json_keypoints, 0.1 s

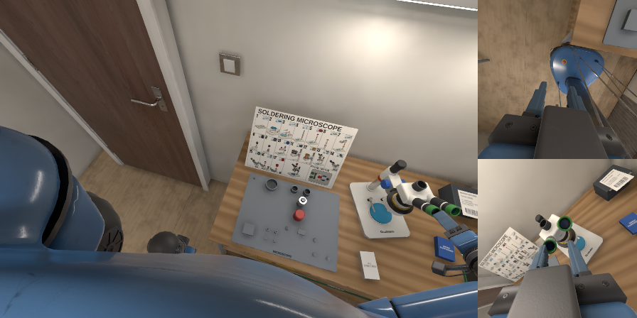R 429 -495 319, 82 2 -58, -30 -84 -45, 41. L 137 223 148, 5 0 -100, 0 -100 0, 42. Base. Camera 94 19 942, 49 16 -86, 30 -95 0
{"right": {"points": [330.5, -496.9, 388.3, 437.7, -469.2, 332.9, 419.5, -520.2, 305.5]}, "left": {"points": [130.8, 222.3, 267.8, 136.9, 191.5, 147.9, 137.1, 253.6, 148.0]}, "base": [0.0, 0.0, 0.000]}

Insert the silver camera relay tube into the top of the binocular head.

{"right": {"points": [333.8, -444.8, 387.1, 433.4, -418.8, 318.0, 411.5, -472.3, 294.5]}, "left": {"points": [131.0, 222.8, 267.5, 137.3, 192.1, 147.6, 137.6, 254.2, 147.8]}, "base": [0.0, 0.1, 0.000]}
